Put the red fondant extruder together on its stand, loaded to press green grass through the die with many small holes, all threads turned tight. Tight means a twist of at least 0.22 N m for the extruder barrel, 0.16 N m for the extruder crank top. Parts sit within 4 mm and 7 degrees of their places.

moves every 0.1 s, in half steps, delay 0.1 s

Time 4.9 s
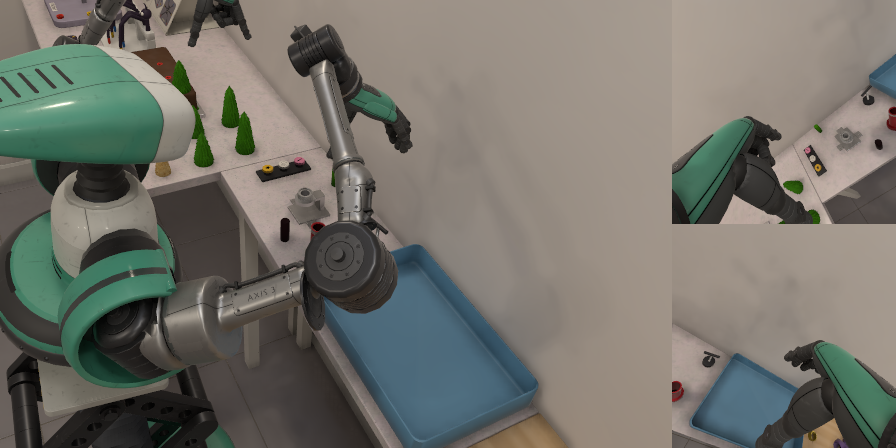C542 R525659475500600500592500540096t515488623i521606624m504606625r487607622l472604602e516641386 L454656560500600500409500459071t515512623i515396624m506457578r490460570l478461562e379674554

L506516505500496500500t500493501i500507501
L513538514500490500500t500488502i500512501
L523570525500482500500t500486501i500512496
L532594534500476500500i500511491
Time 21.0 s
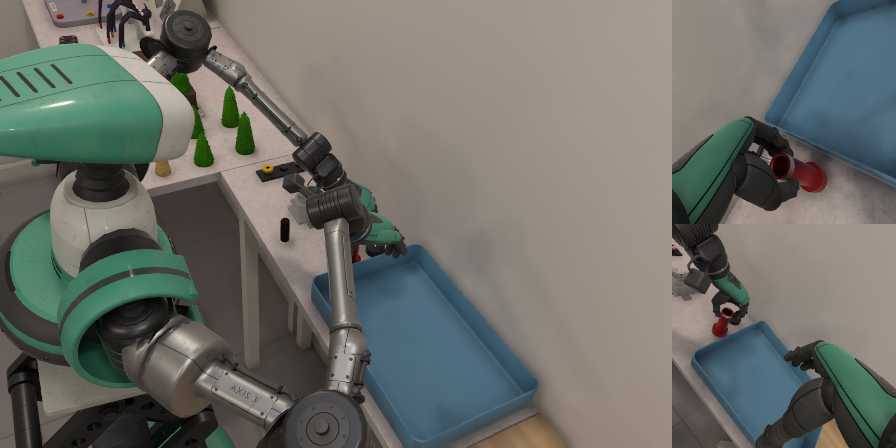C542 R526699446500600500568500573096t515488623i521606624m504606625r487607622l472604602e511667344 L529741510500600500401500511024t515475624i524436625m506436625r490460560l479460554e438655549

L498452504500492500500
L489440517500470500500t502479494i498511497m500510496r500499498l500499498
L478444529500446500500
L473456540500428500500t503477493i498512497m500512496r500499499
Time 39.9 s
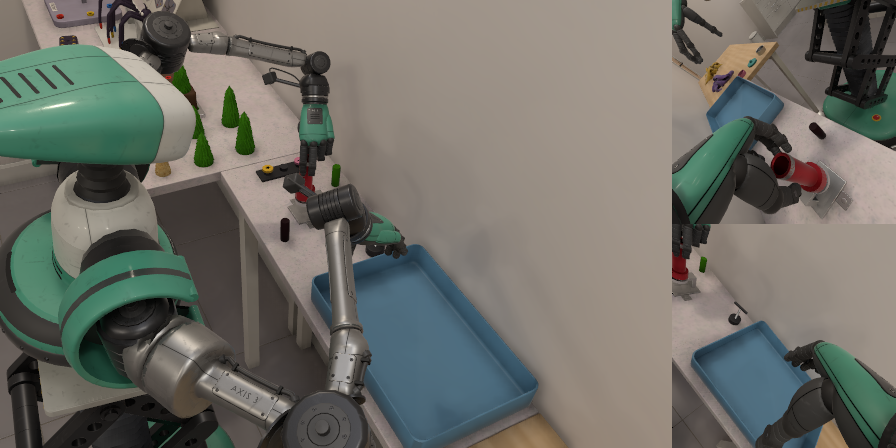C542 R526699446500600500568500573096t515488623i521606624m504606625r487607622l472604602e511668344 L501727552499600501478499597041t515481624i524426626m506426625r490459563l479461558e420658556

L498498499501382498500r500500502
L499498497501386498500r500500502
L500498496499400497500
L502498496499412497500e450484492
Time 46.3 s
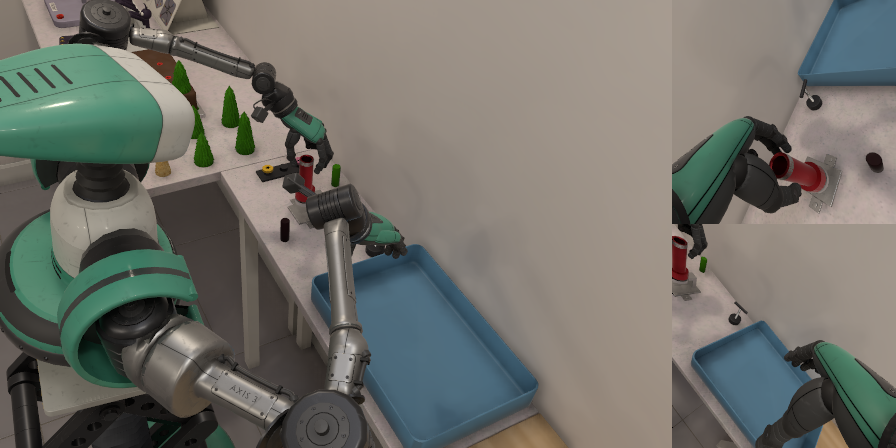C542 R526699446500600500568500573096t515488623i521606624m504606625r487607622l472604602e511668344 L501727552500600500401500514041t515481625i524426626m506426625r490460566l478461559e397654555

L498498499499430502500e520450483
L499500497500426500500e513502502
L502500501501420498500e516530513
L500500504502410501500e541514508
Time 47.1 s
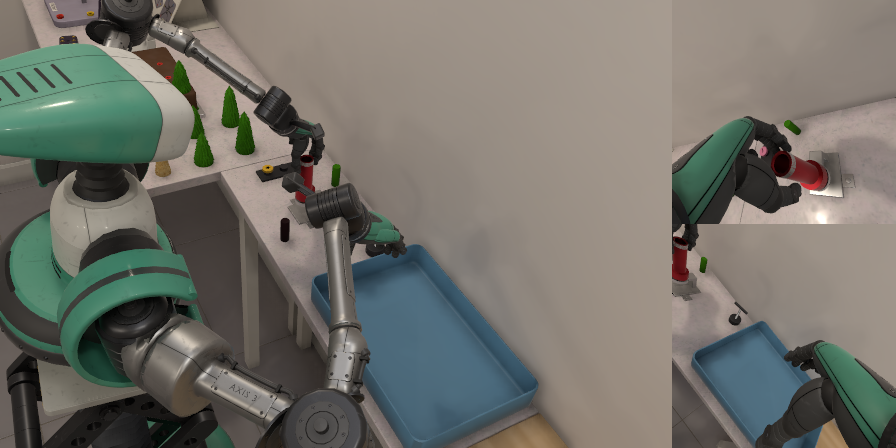C542 R526699446500600500568500573096t515488623i521606624m504606625r487607622l472604602e511668344 L500727553500600500452500412041t515481625i524426626m506426625r490460566l478461559e413643552

L502498501502380501500e604508473
L499500502500380500500t500495500i500506500m500505500
L500500500500378500500t500498500i500505500m500505500
L501498498499390502500t501494499i500503499m500502499l501500500
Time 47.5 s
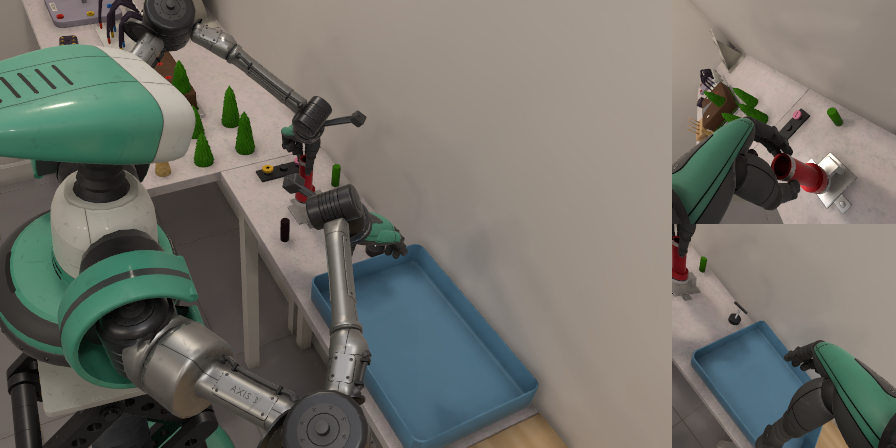C542 R526699446500600500568500573096t515488623i521606624m504606625r487607622l472604602e511668344 L501727552501600500543500410031t513477625i524432626m506431625r490460566l478461559e438644544

L501500498499412502500t503483496i499506498m500506498r500500497l501500498
L500500500499450502500t503478493i499508497m500507496
L497500501500500500500t504471489i498514495m499512495r500500497l500500497
L497500501498550499500t504472490r500500497
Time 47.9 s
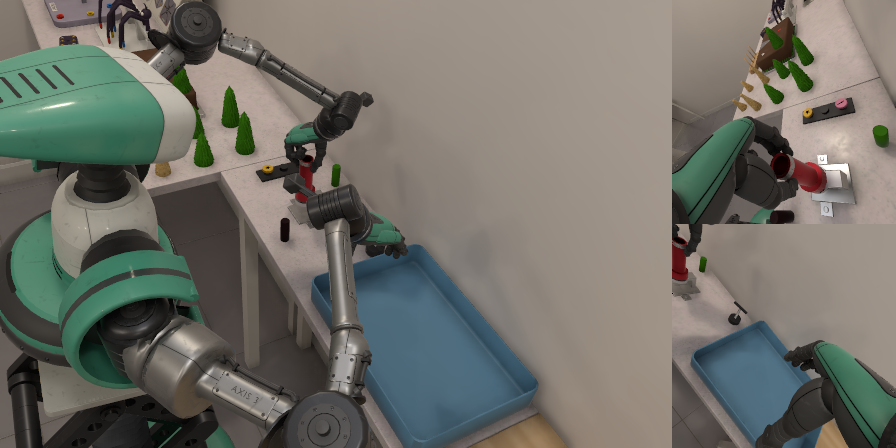C542 R527699446500600500568500573096t515488623i521606624m504606625r487607622l472604602e511668344 L501727552500600500581501442024t514473624i524434625m506434624r490460564l479460557e444646542

L496498503498590499500t504471490i498515496m500512496l501500498e449480521
L496500503498614499500r500500497l501499498
L497500501498624499500l500499498
L498500499497628501500t502472490i498513496m500510496r499500497l500500498
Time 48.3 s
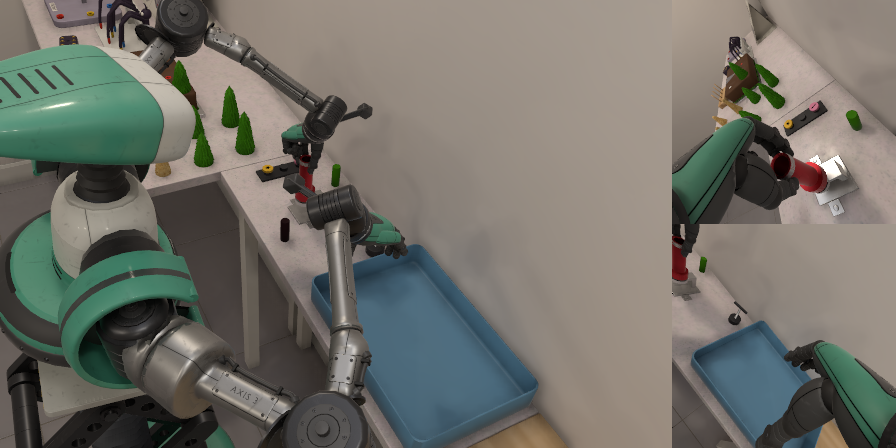C542 R526699446500600500568500573096t515488623i521606624m504606625r487607622l472604602e511668344 L501727552500600500531500405023t515473624i524435625m506436624r491460560l479460554e431642547

L498502499499628502500t502474491i497512496m500509497l500500498
L498502499500626500500t501476492i497511496m500508497r500499498l500499498
L499502497498624499500t501478493m500507497
L499502497498618499500t500479493r500499499l500499499
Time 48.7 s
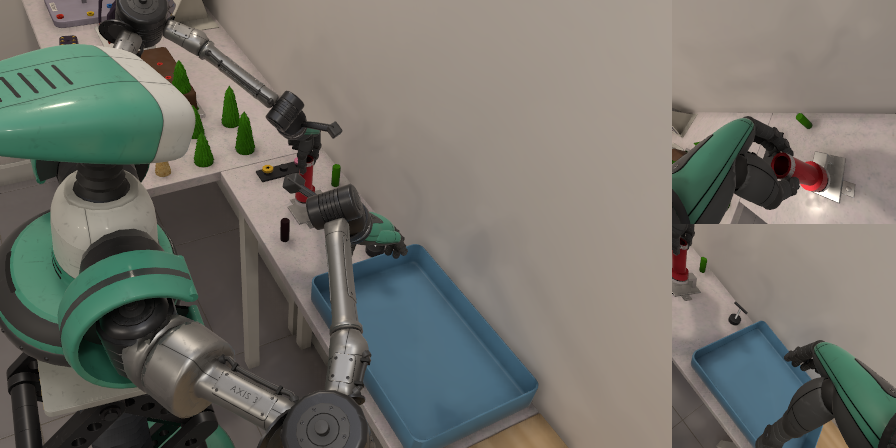C542 R526699446500600500568500573096t515488623i521606624m504606625r487607622l472604602e511668344 L501727552499600500457500410024t516473624i524435625m506435624r490459558l479459552e414645552

L499502497499602497500t500478493m500508497r499499499e425526506
L497502496499588497500t500475492i498514496m499510496e459488492
L499500497498580499500t501473490i498515495m499511495r500499499e480482492
L499500497498576499500t501473490i498516495m500512495r500499499
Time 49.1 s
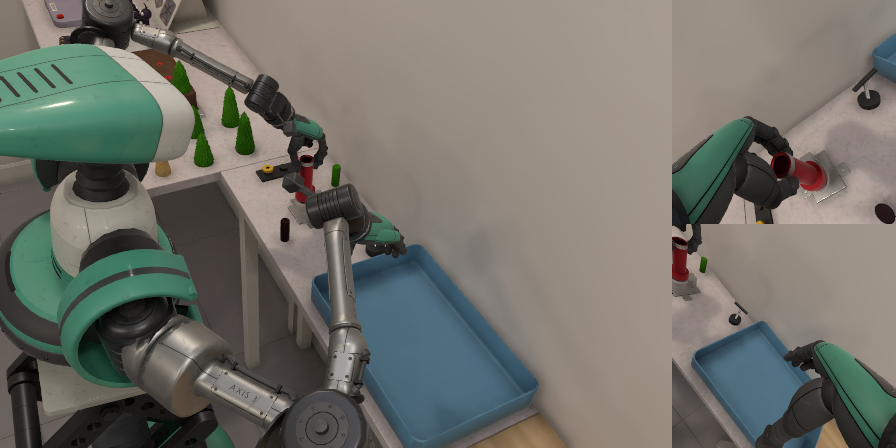C542 R526699446500600500568500573096t515488623i521606624m504606625r487607622l472604602e511668344 L501727552499600500408499461023t515473624i523434625m506434624r490458557l478458551e399649554

L501500498499574497500
L500500500499572497500
L500500500500576500500
L500500500500584500500
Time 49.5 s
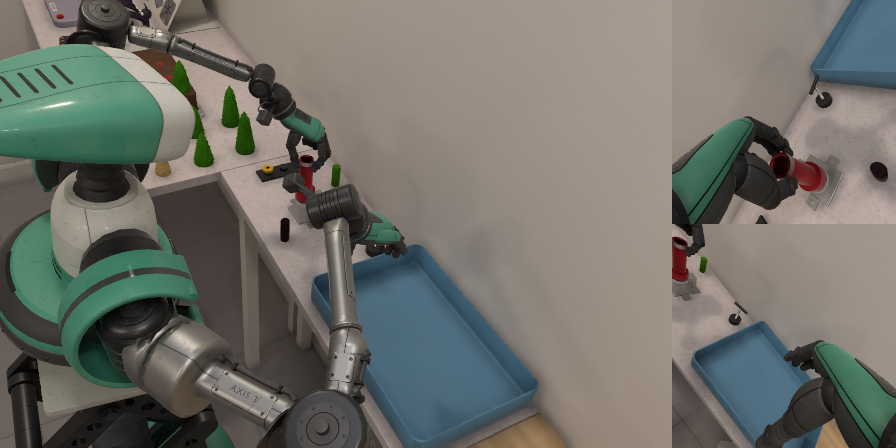C542 R526699446500600500568500573096t515488623i521606624m504606625r487607622l472604602e511668344 L501727552500600500402500518023t514472624i524435625m506434624r490457556l478458551e398656556

L500500500500588500500t502475491i498514496m500511496
L500500500501592498500
L500500500499596497500t502477492i498513496m500510496
L499500497498590499500t500483495i498510497m500507498
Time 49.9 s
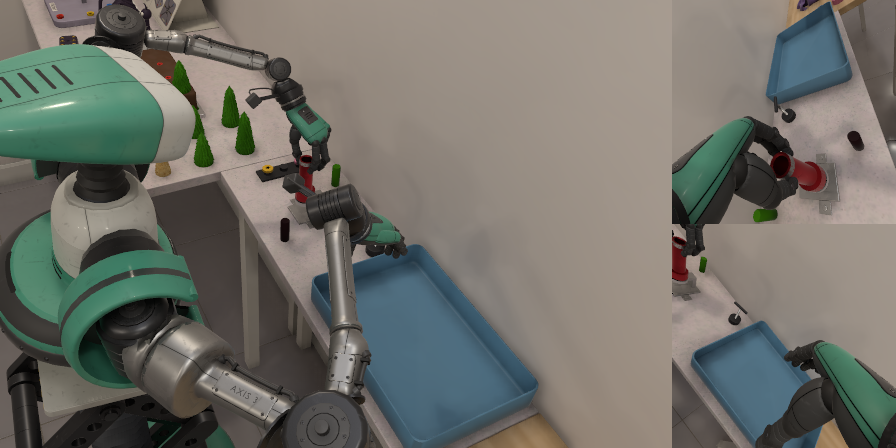C542 R526699446500600500568500573096t515488623i521606624m504606625r487607622l472604602e511668344 L501727553499600501425499566023t514472624i524434625m506434624r490457556l478458551e405658557

L499500497500578500500t498481494i498512496m500508497
L497500496500562500500t496478493i499513496m500508497
L496500498500548500500t494475491i499515495m500509496
L496498498502530501500t492472490i499515495m500510496
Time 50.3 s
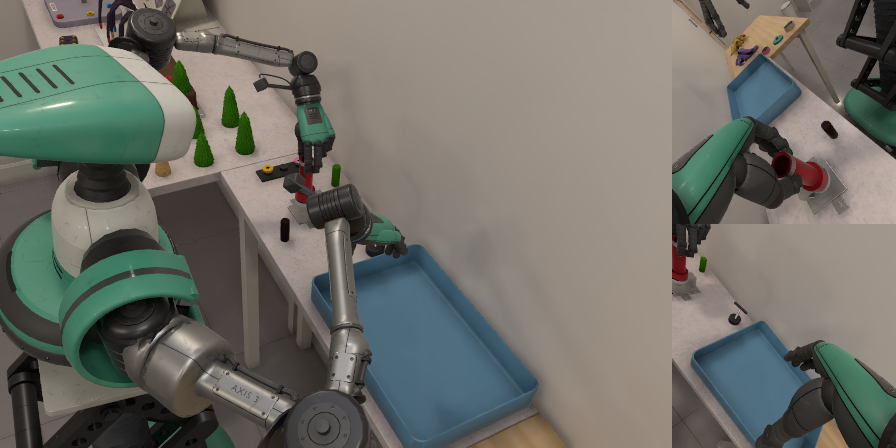C542 R526699446500600500568500573096t515488623i521606624m504606625r487607622l472604602e511668344 L501727552500600499474501597023t520473624i523435625m505436624r490457556l478458551e422659555

Lm500511496
L502498501t492472489
Lt491473489i498512496
Lt493478492i498510497m501510496
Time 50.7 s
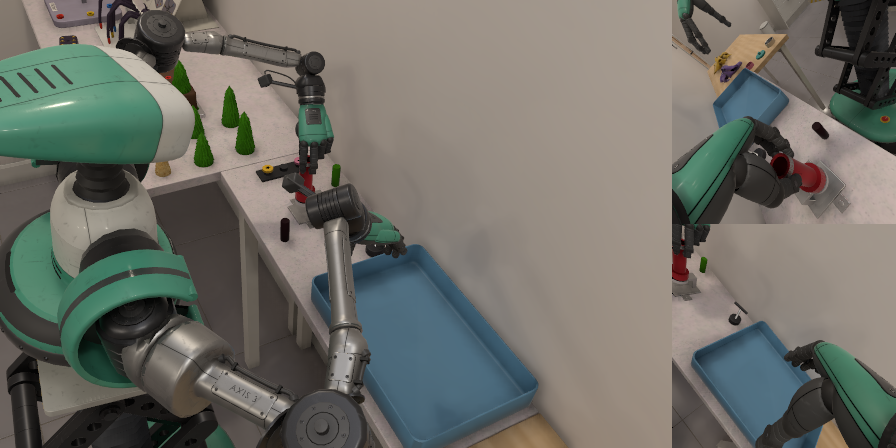C542 R526699446500600500568500573096t515488623i521606624m504606625r487607622l472604602e511668344 L500727552500600500483500598021t520472624i524436625m505435624r490457556l478458551e423659555

L502500501500496500500t496491498i499504499m501504499
L502500501500490500500t500501500i500499500m499500500
L502500501501488498500t500501500m500499500
L502500501503486499500t499501500i500499500m500498500
L500500500502488501500t499501500i500498500m500498500
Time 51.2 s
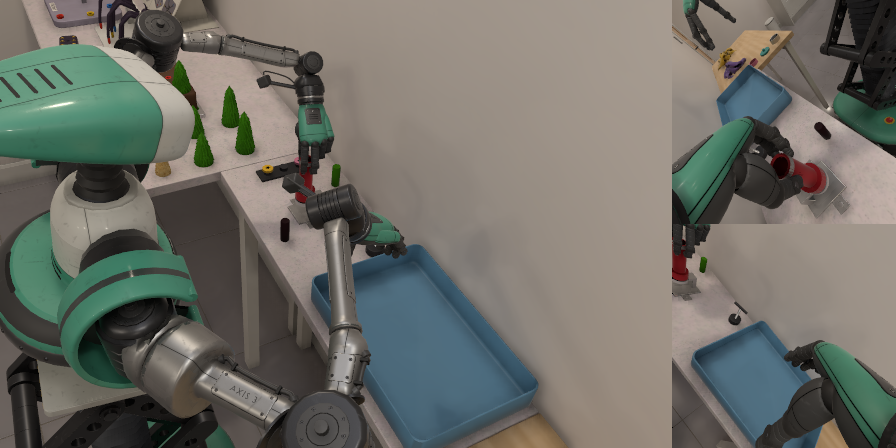C542 R526699446500600500568500573096t515488623i521606624m504606625r487607622l472604602e511668344 L501727552500600500477500597025t521474624i525435625m505434625r490457556l478458551e422659555

L500500500500492500500t499504500i500496500m500496500r500500501
L500500500500496500500t497510500i500489500m500491500r500502503l500500503
Lt496509500m501492501r500502506l500501504
L500498500t496505500i499494501r500501504l501503504
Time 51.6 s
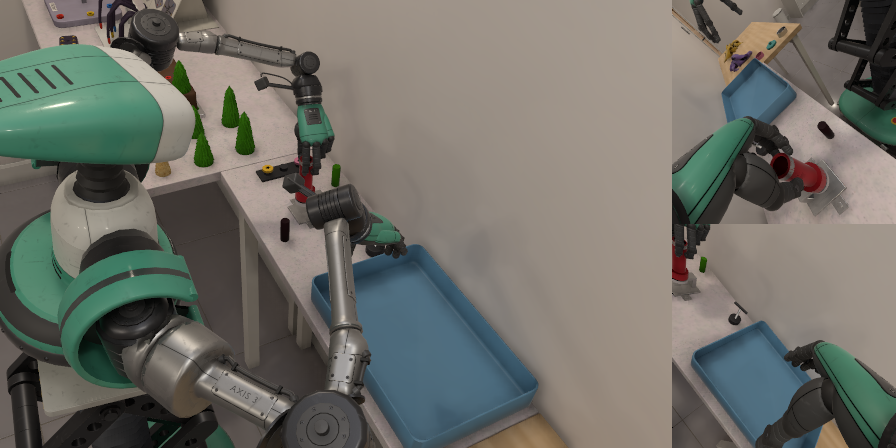C542 R526699446500600500568500573096t515488623i521606624m504606625r487607622l472604602e511668344 L501727552500600500471500596035t520479624i525429625m505428625r490458557l478458552e420658556

Li499498500m501498500l501502504
Lr500500502l501501504
hold
L500490500t499498500r500500504l500500502
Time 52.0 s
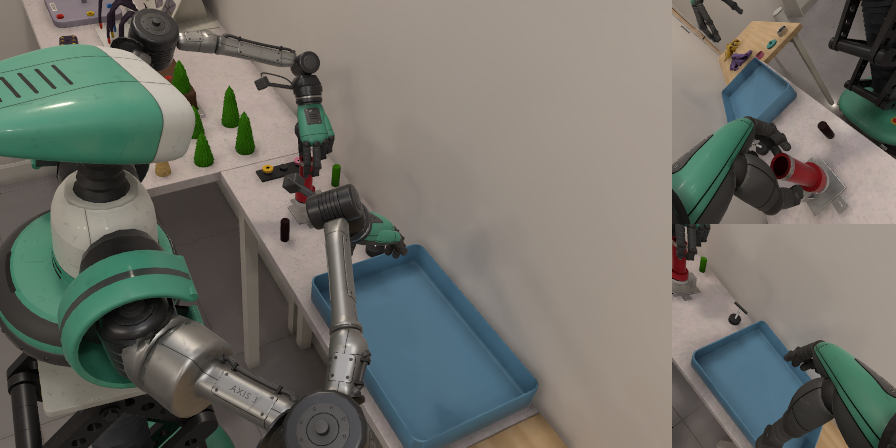C542 R526699446500600500568500573096t515488623i521606624m504606625r487607622l472604602e511668344 L501727552500600500471500596046t516484624i524423625m506423625r490459562l479461558e420658556

L500468500t500492499i500503500m500503500r500500502l500500501
L504448509502494496500t499499500i500499500m500500501r500500502
L517438529504482488500t500493499i500504500m500503500r500501500l500500499
L532452555509464478500t500502500i500501500m501500500r500500501l501500500
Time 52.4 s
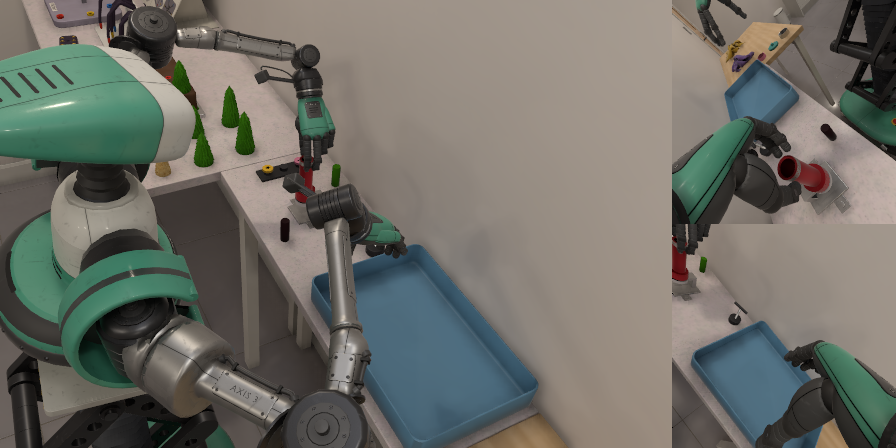C542 R526699446500600500568500573096t515488623i521606624m504606625r487607622l472604602e511668344 L501721553501600501470500595041t515480624i524424625m506424625r490460565l478461560e419657556

L548490581516448468500
L556526596523438464500m500499500l500500501
L559548600529436465500
L553564586528444472500
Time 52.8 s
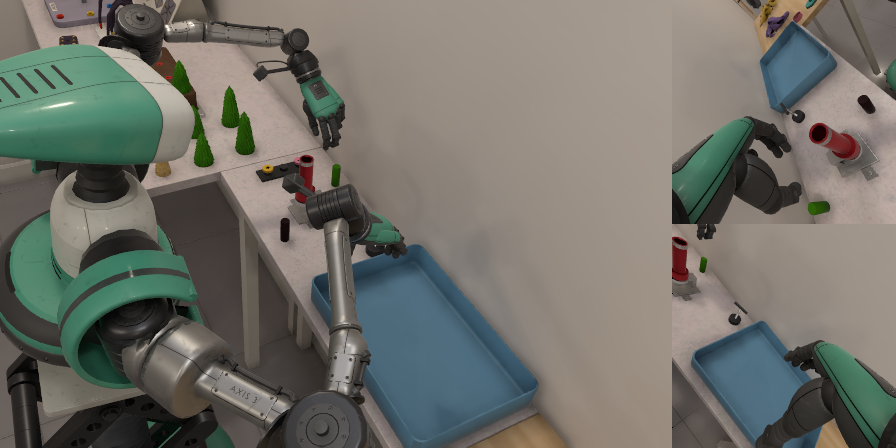C542 R526699446500600500568500573096t515488623i521606624m504606625r487607622l472604602e511668344 L511718568518597514441499581041t515481624i524425625m507425625r490460566l479461560e413657556

L536590557519462481500
L519604528513480489500
L507594513507492495500
L503564504
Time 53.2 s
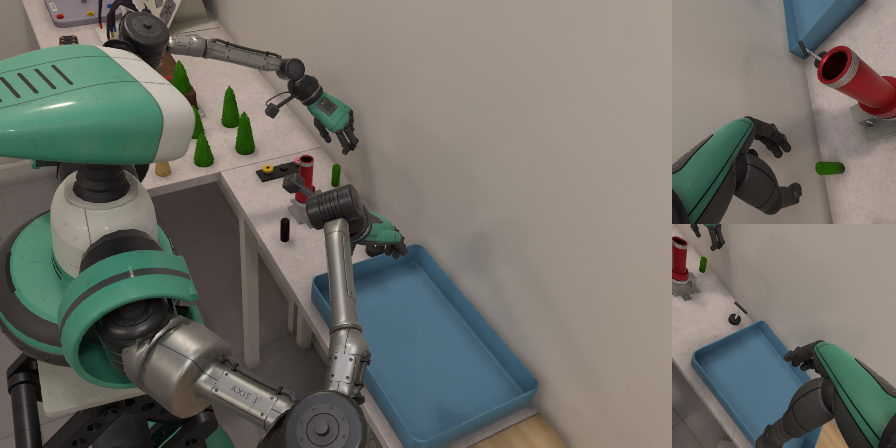C542 R526699446500600500568500573096t515488623i521606624m504606625r487607622l472604602e511668344 L519734581524591533420500560042t515481624i524425625m506424625r490460566l478461560e415662557

L498532499
hold
L498500499
hold
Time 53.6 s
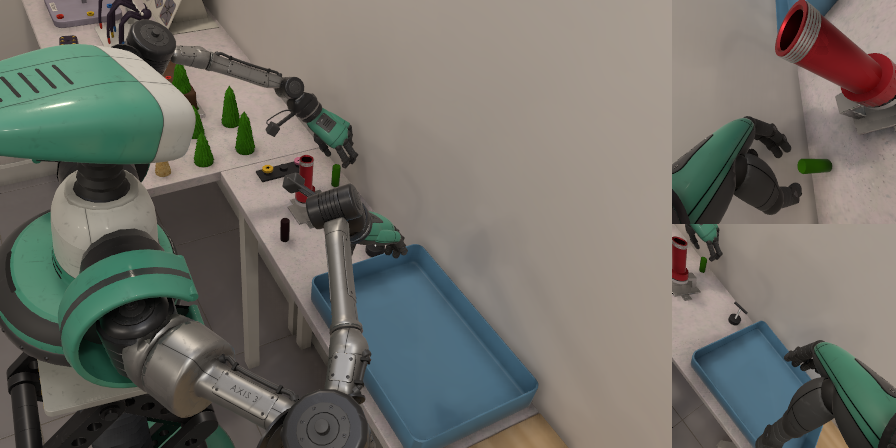C542 R526699446500600500568500573096t515488623i521606624m504606625r487607622l472604602e511668344 L519742582525591534420500559042t515481624i524425625m506424625r490460566l478461560e417665557

hold
hold
L503500499
hold
hold
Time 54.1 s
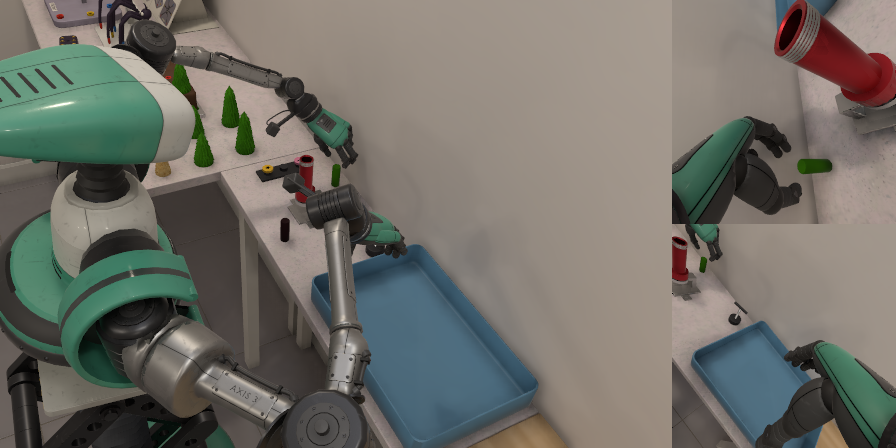C542 R526699446500600500568500573096t515488623i521606624m504606625r487607622l472604602e511668344 L520742582525591534420500560042t515481624i524425625m506424625r490460566l478461560e417665557

hold
L500510500t500496500i500503500m500504500
L498522499i500504500m500505500
L498528499t500496500i500504500m500505500e514500498
L498530499t500497500i500504500m500504500e517498498
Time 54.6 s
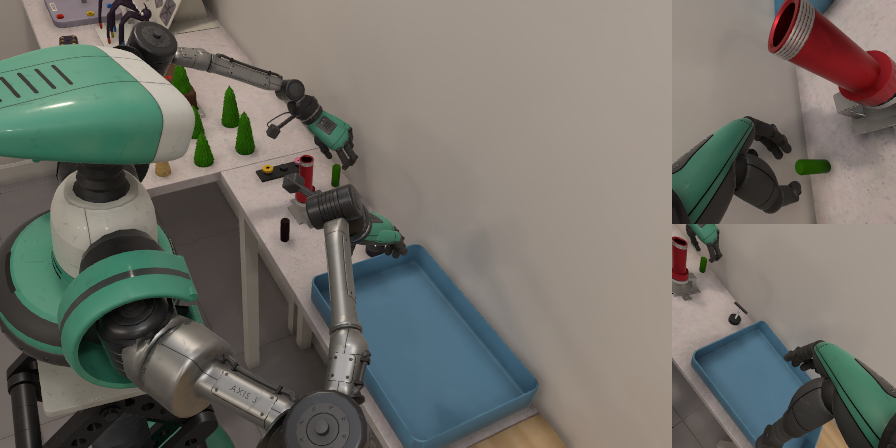C542 R526699446500600500568500573096t515488623i521606624m504606625r487607622l472604602e511668344 L520744582525591534420500559036t515479624i524427625m506428625r490460566l478461560e417666557

L500526500t499500500i500500501m500501500e520494497
L498528499t500497500i500501500m500502500r500500499l501500499e520498497
L502516501t500500501i500502500m500501500r500501500l501500500
L500506500t500499500r500501500
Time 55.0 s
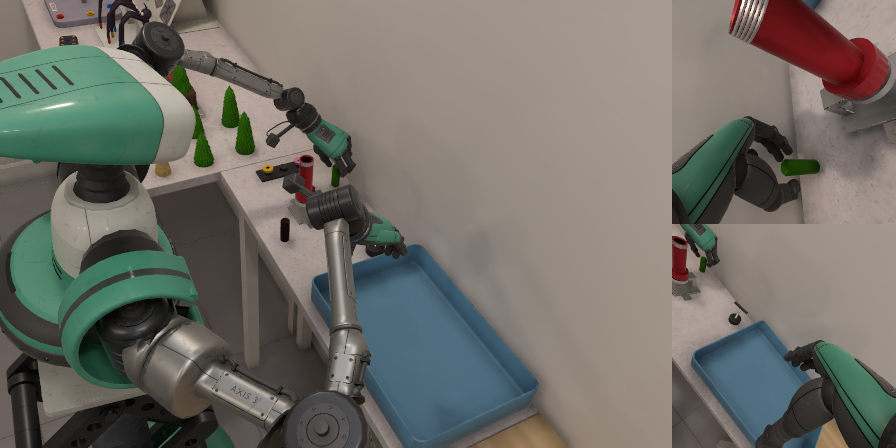C542 R526699446500600500568500573096t515488623i521606624m504606625r487607622l472604602e511668344 L520751582525591534420500560030t515476624i524430625m506431625r490460566l479461560e422665557

Lt500495499i500504499m500503499r500500498l500500498
Lt500497500i500502500m500503500r500499500l499500500
Lt500497500i500504500m500504500l500500501
Lt500497501m500504501l500500501
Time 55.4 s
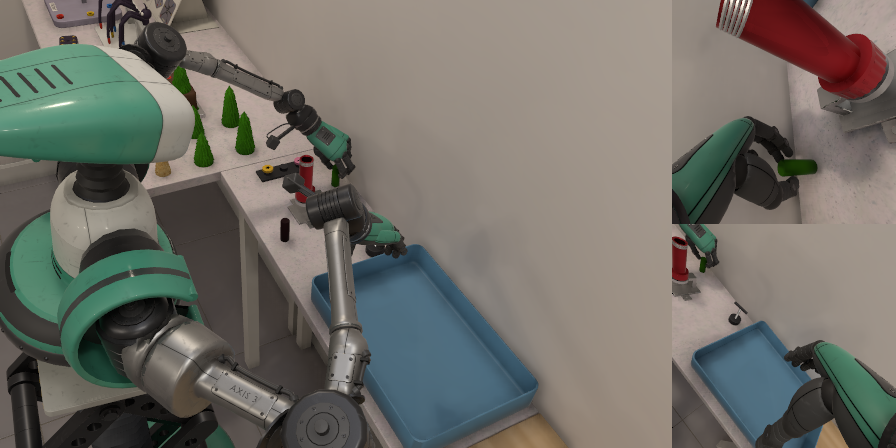C542 R526699446500600500568500573096t515488623i521606624m504606625r487607622l472604602e511668344 L520751582525591534420500560024t515473624i524434625m506434625r490460565l479461559e422666557

Lt500496500i500504500m500504500
Lt500496500i500504500m500505500
Li500504500m500505500
Lt500499500i500501500m500501500
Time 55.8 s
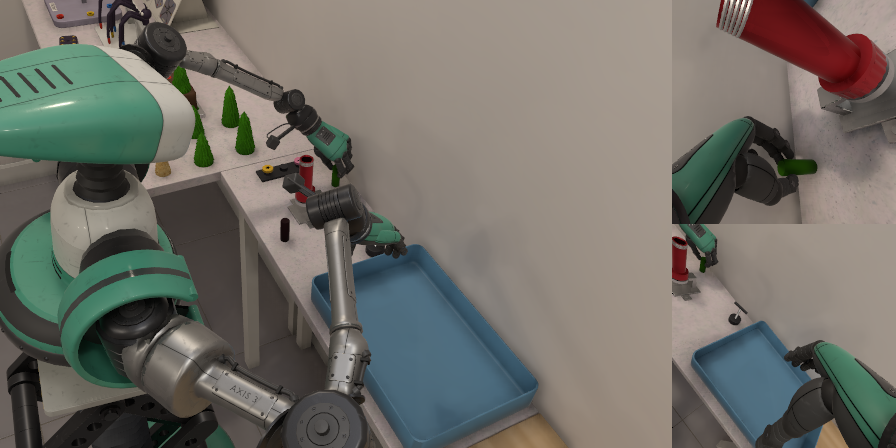C542 R526699446500600500568500573096t515488623i521606624m504606625r487607622l472604602e511668344 L520751582525591534420500560017t515470625i524438625m506439626r490459566l478461560e422666557

Lt500494498i499501499m500501498r500500499l501500499
Lt500492498r500500497l501500497
Li500503499m500503499
Li500504499r500500497l500500497
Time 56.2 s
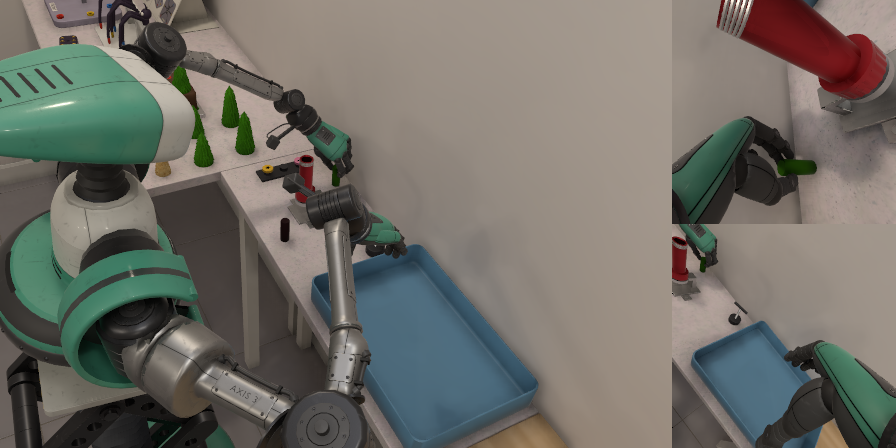C542 R526699446500600500568500573096t515488623i521606624m504606625r487607622l472604602e511668344 L520751582525591534420500560016t515469624i523437625m506439625r490459565l479461558e422666557

Lm500504499r500500497
Ll500499498
L500496500
L500476500500498500500r500499498l500499498
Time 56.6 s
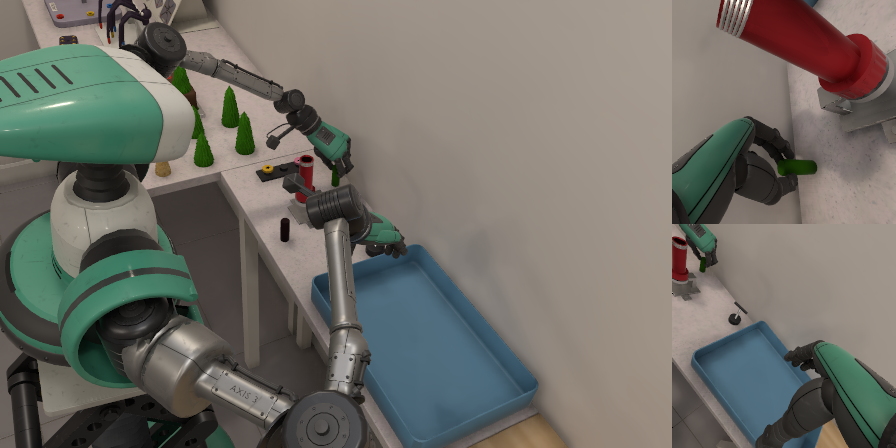C542 R526699446500600500568500573096t515488623i521606624m504606625r487607622l472604602e511668344 L520751582525591534420500560015t515469624i524438625m507439625r490460561l479460555e422666557

L500448500
L500414500
L499392497
L496380491
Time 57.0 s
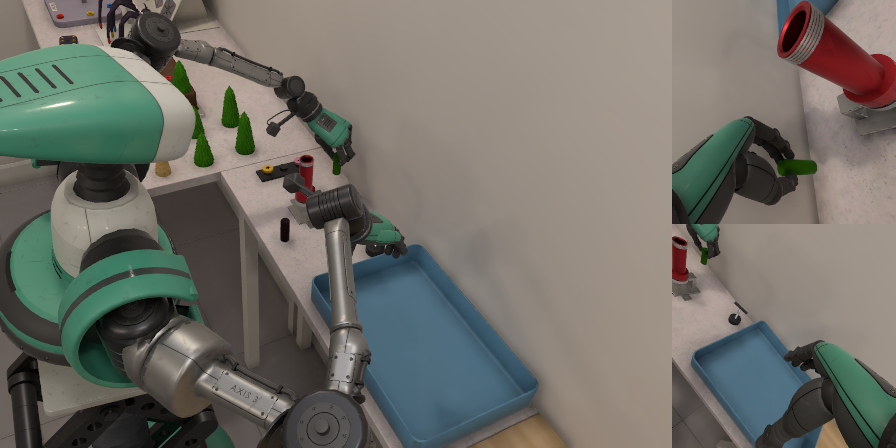C542 R526699446500600500568500573096t515488623i521606624m504606625r487607622l472604602e511668344 L520736582525590534419500559015t515469624i524438625m507439625r490459559l478460553e418657556

L489380483
L476388463
L466400444
L452422423
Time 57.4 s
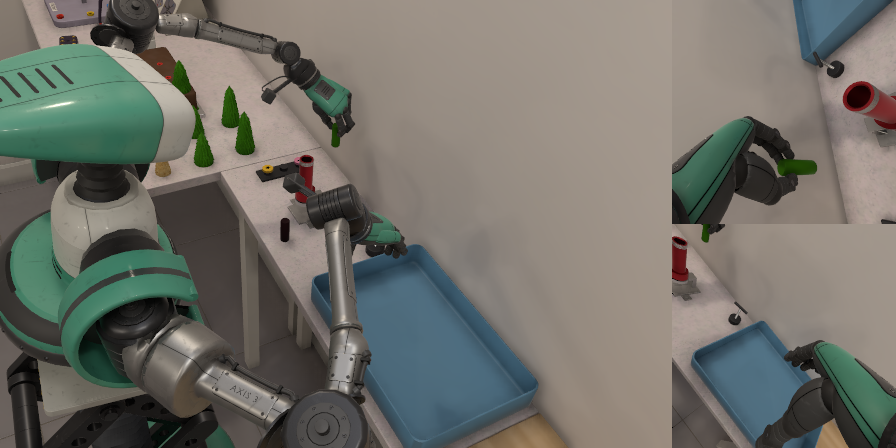C542 R526699446500600500568500573096t515488623i521606624m504606625r487607622l472604602e511668344 L515713575525590535419500559015t515469624i524438625m507439625r490459559l478460553e408646553

L443442410
L439456404
L442470407
L458500433
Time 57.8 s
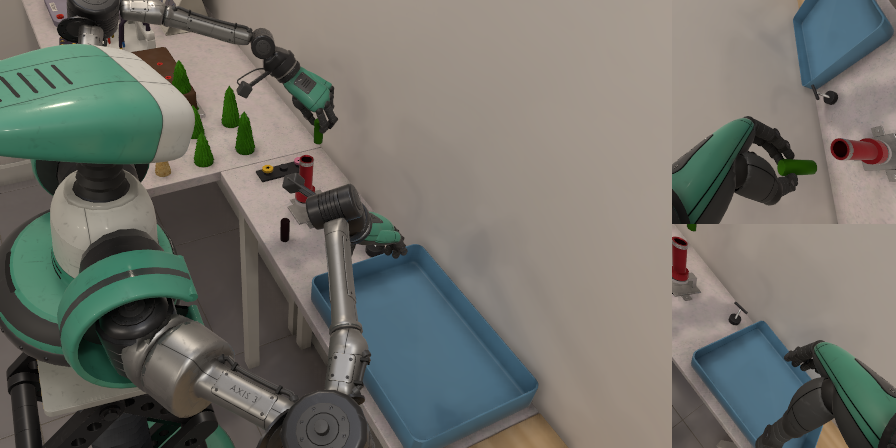C542 R526699446500600500568500573096t515488623i521606624m504606625r487607622l472604602e511668344 L504703557525590535419500559015t515469624i524438625m507439625r490459559l478460553e392639549

L476526463t502494499
L491528486
hold
hold
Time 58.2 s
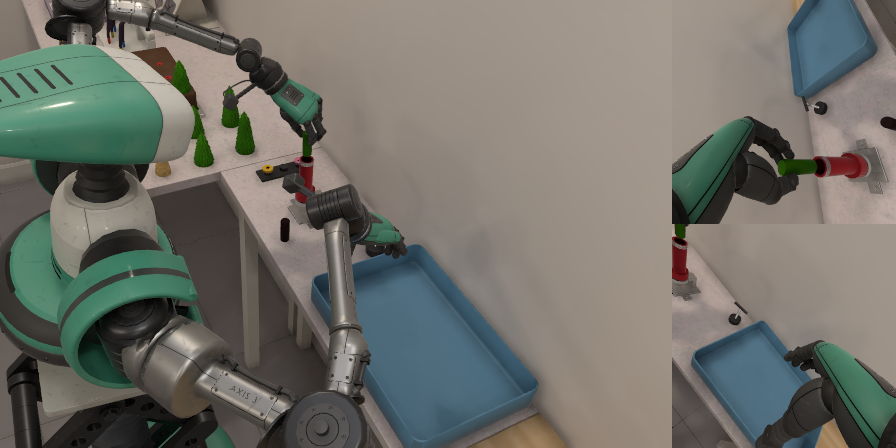C542 R526699446500600500568500573096t515488623i521606624m504606625r487607622l472604602e511668344 L500707552525590535419500559015t516469625i524438625m507440625r490459559l478460553e390638548

hold
hold
hold
L503510499501500503500t500490497i499505499m499505498
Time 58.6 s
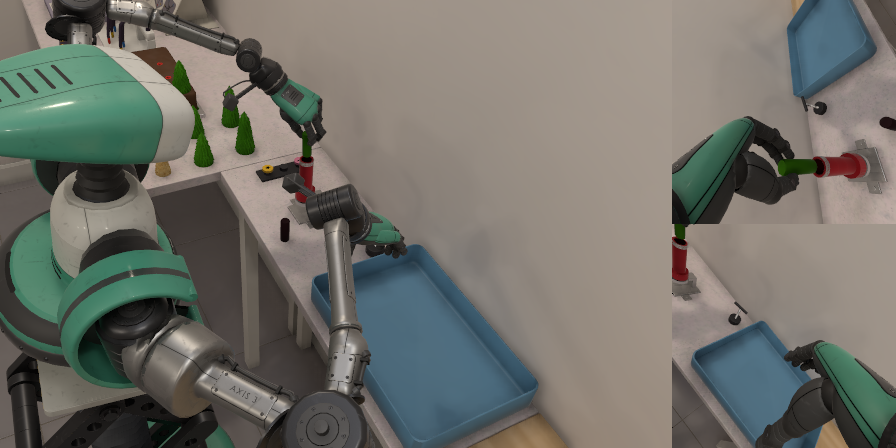C542 R526699446500600500568500573096t515488623i521606624m504606625r487607622l472604602e511668344 L500707552525591535419500559015t516469625i524438625m507440625r490459559l478460553e390638548

L504522500502500505500t500488497i499506499r499499498l500499499
L502526501t500488496m500505498l500499498
L500524500
L500526500i499506498m500506498r500499498e510500503
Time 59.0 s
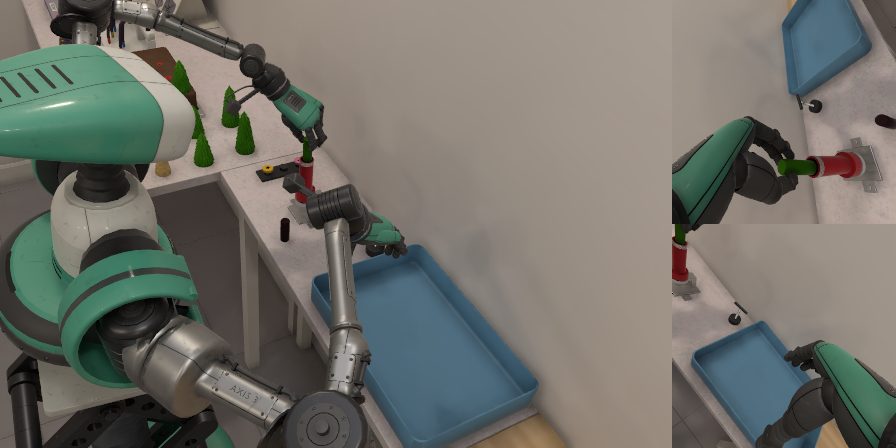C542 R526699446500600500568500573096t515488623i521606624m504606625r487607622l472604602e511668344 L501711552522591535419497559014t516468624i524438626m506440625r490458557l478459552e393637548

L500530500e513500502
L500534500e512502504
L498532499t500491498i499505499m500504498e512504504
L500518500t500497499i500501499m500501499
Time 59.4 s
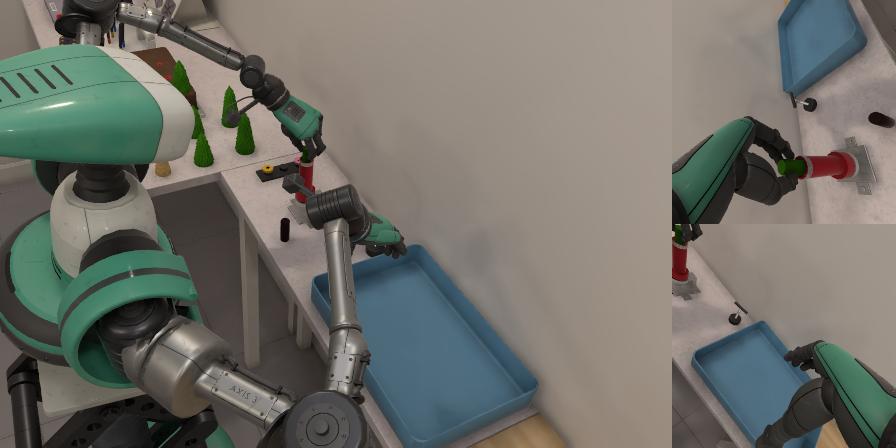C542 R526699446500600500568500573096t515488623i521606624m504606625r487607622l472604602e511668344 L501718552522591535419497559014t516468624i524438626m506440625r490457556l478459551e396638549

Lt500501500i500499500m500499500
Lt500501500i500498500m500499500
Lt500501500i500498500m500498500
L500500500t500502500i500497500m500497500
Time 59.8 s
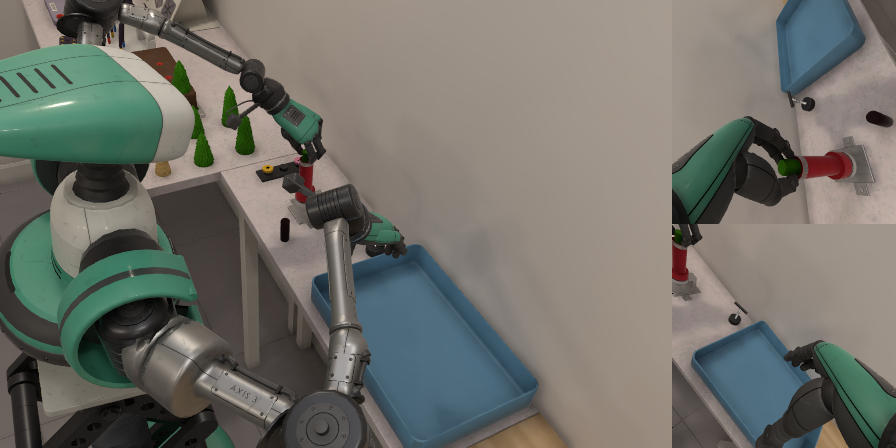C542 R526699446500600500568500573096t515488623i521606624m504606625r487607622l472604602e511668344 L501719552523591535419497559018t516470624i524437625m506439625r490457556l478459551e396638549

Lt500505500i500494500m500493500r500501502l500501501
Lt500510500i500490500m500488500l501502503
Lr500502506l501502505
Lr500501504l500500504
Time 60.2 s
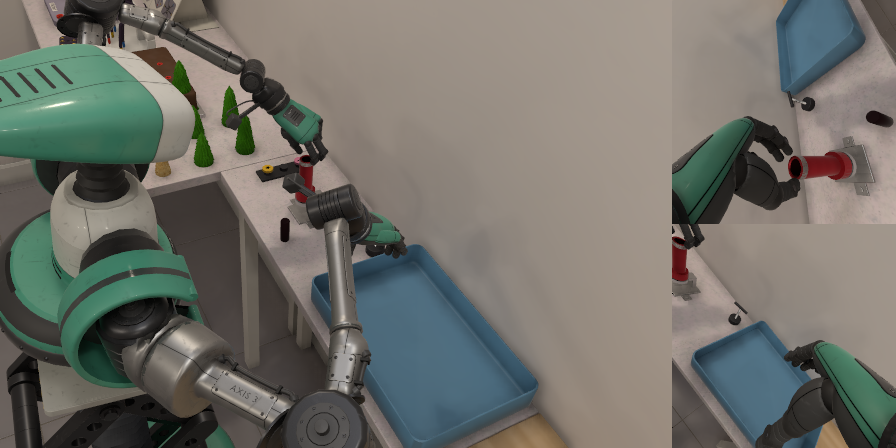C542 R526699446500600500568500573096t515488623i521606624m504606625r487607622l472604602e511668344 L501719552523591535419497559034t515478624i524428625m506429625r490458558l478460553e396638549

Ll500500502
Lr500500502l500500502
hold
Lr500500502
Lr500500502l501500502
Lr500500502
Lr500500502
L501496498t500497500i500503500m500503500
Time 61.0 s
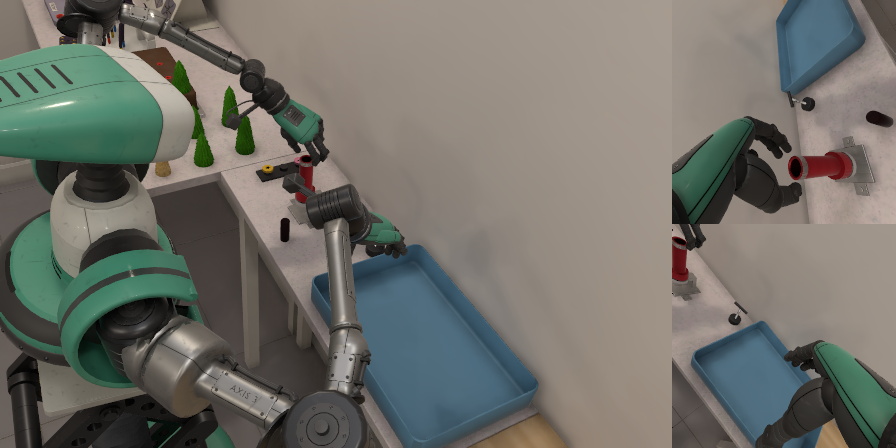C542 R526699446500600500568500573096t515488623i521606624m504606625r487607622l472604602e511668344 L501719552523591535419497559040t515481624i524426625m506425625r490459565l479461559e396638549

L507480495497494501500i500502500m500502500
L516464490492486503500t500488498i499506499m500506499r500500498l500500499
L540472478482464504500t500498500i500501500m500501500r500501500l500501500
L561494464473446504500t500491498i499505499m500505499r500500499l500500499
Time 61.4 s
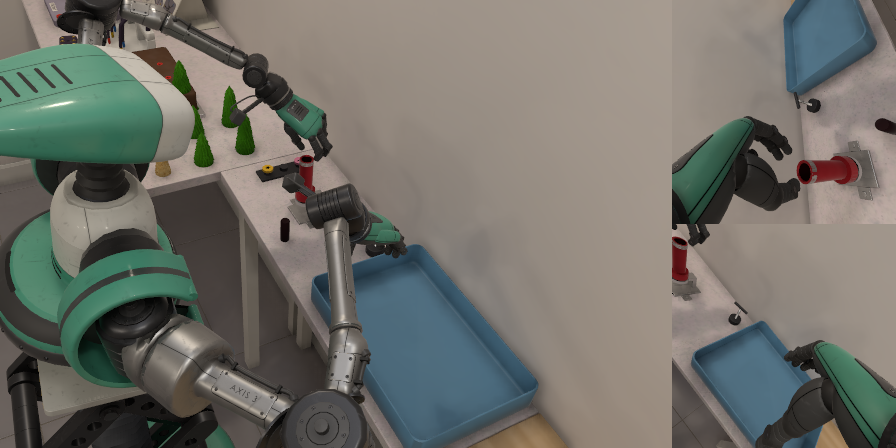C542 R526699446500600500568500573096t515488623i521606624m504606625r487607622l472604602e511668344 L504714550517593532413499549028t515473624i523430625m506430625r490460565l479461559e401632546

L567508458472446501500t500504501i500499501m500500501r500500501l500500501e607436445
L558510462476454499500e585462456
L546510472477460497500e566482469
L543508473477462497500m500499500e550498485
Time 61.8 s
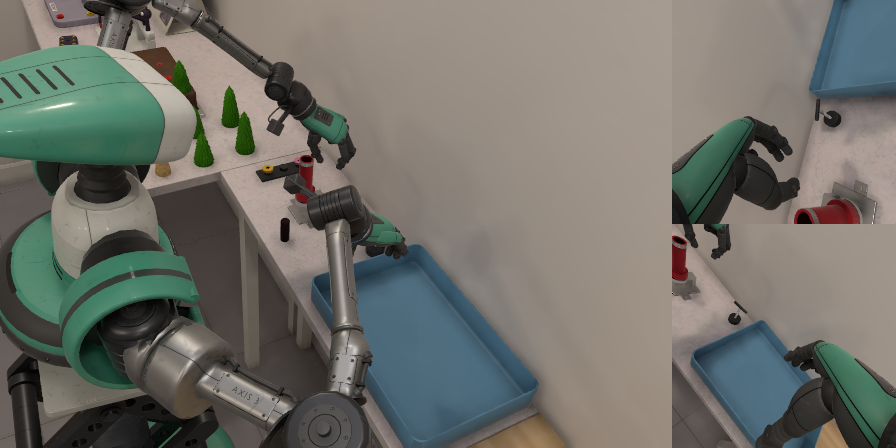C542 R527699446500600500568500573096t515488623i521606624m504606625r487607622l472604602e511668344 L515716542508598520402504520031t515476624i523430626m506430626r490460566l478461560e416623538

L543512473478460495500e540514500
R500498500 L546510472480458492500e534520508
L548510468478458491500e530528516
L556512461475452487500e530554533
